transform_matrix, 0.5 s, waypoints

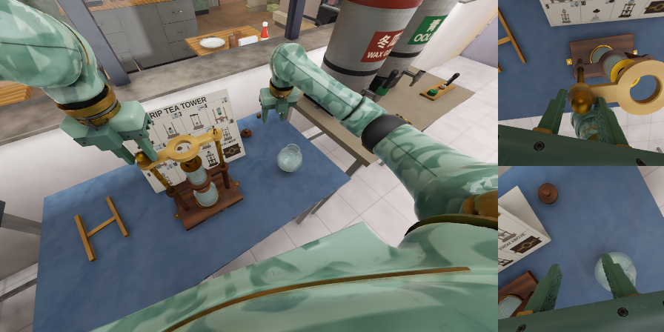R 563 -264 237, 19 -3 -98, -13 -99 1, 55. L 426 129 344, 2 -1 -100, -14 -99 1, 38. Base. Camera 136 -23 636, 53 -18 -83, -33 -95 0
right matrix: 0.973 -0.133 0.186 0.563 -0.129 -0.991 -0.032 -0.264 0.189 0.007 -0.982 0.237; gripper: 0.055
left matrix: 0.990 -0.138 0.015 0.426 -0.138 -0.990 -0.015 0.129 0.017 0.012 -1.000 0.344; gripper: 0.038
base: 0.000 0.000 0.000

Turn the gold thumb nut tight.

left matrix: 0.835 0.550 0.014 0.426 0.550 -0.835 -0.004 0.129 0.009 0.011 -1.000 0.344; gripper: 0.011
